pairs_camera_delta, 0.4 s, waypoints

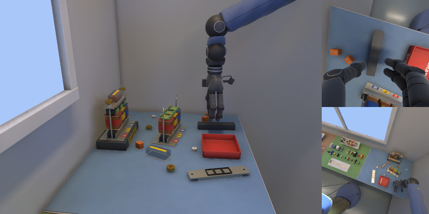R 222 28 1094, 1 94 34, 6 33 -94, 47, tips 0 -36 176, 15 34 178, -15 34 178. Base. Camera 1322, -1 -94 -34

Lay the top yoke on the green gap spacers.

position x=+21 y=+17 z=+12 rotation rx=+0.0 ry=+7.1 rz=+2.5 grip=+1 thumb thumb_x=+0 thumb_y=+0 thumb_z=+0 index index_x=+0 index_y=+0 index_z=+0 middle middle_x=+0 middle_y=+0 middle_z=+0 | base forward=+0 left=+0 turn_left=+0.0
